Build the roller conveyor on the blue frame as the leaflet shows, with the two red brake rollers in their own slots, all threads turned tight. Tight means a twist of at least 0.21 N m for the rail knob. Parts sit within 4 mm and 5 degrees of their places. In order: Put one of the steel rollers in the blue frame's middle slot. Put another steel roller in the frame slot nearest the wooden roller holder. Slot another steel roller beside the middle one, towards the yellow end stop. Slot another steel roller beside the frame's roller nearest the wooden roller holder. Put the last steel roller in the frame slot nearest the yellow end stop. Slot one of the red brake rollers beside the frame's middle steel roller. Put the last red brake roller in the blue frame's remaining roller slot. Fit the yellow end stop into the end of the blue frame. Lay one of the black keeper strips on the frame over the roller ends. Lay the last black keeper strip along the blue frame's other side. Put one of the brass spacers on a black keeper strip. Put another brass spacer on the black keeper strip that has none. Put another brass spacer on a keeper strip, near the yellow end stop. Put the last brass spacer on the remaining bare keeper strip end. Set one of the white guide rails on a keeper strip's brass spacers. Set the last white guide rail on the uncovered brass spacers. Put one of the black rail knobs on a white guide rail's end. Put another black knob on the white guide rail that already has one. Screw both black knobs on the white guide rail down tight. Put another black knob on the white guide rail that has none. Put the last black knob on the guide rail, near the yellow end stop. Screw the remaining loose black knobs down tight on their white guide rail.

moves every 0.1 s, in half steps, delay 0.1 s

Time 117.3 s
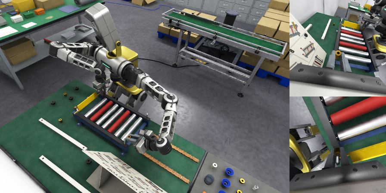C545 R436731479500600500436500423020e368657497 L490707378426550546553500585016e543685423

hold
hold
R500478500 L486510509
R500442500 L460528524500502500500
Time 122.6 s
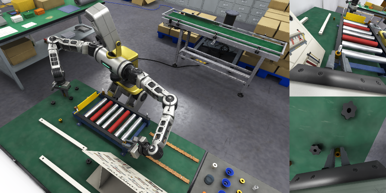C545 R359752490500600500401500516016e336679556 L483728382426549546553501585034e544687424

hold
L500488500500500498500
L500456500
L488432509498502498500
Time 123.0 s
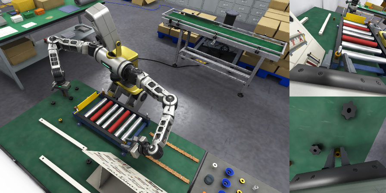C545 R359752490500600500401500516016e336679556 L483724382426549546553500585034e544687424

L457432525497504495500
L429452543495510493500
L408486555491520488500
L398512561486530482500
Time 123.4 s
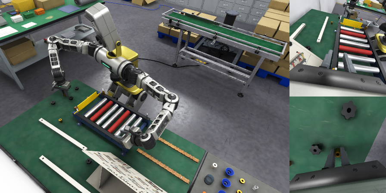C545 R359752490500600500401500516016e336679556 L469714390433556550560500580034e544685424

L394524560482536480500
L393524556478538479500e426476446
L392524551474542478500
L391524545470544479500
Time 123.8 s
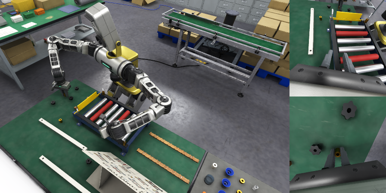C545 R359752490500600500401500516016e336679556 L446719402459573555580500559034e529681413

L390524541468546480500
L389522536465546484500e367464464
L388522532464548486500
L387520530463548490500
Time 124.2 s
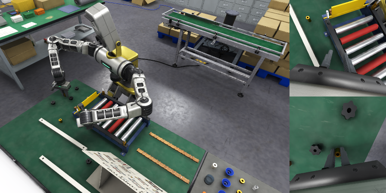C545 R359752490500600500401500516016e336679556 L423724411487589543596500528034e500674405

L384520531462546494500
L384520531464544498500
L382520531465542500500
L378522530467540503500e371490547
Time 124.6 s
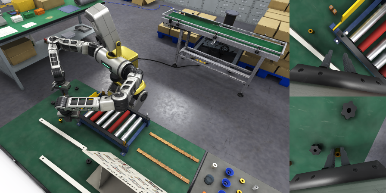C545 R359752490500600500401500516016e336679556 L398729417501598520600500495034e469671409

L378522530470536506500e377498556
L387524530476528505500e392510562
L406530524485520505500e411518558
L434530518491512504500
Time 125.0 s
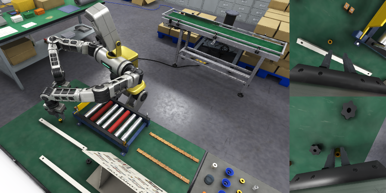C545 R359752490500600500401500516016e336679556 L374734424501600502596499473034e446672422

L468516507495506503500
L492506500
hold
L500500498
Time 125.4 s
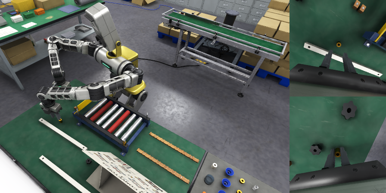C545 R359752490500600500401500516016e336679556 L370736425500600500595500470034e442674425

hold
L501512504
L505540522500498502500
L508562528
